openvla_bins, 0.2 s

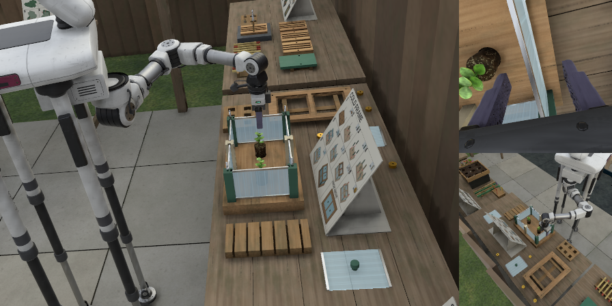R 110 -119 1785, 9 82 56, 3 -57 82, 60. Base. Camera 1058, -11 -82 -56

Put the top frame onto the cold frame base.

126 116 120 128 128 128 138 128 128 128
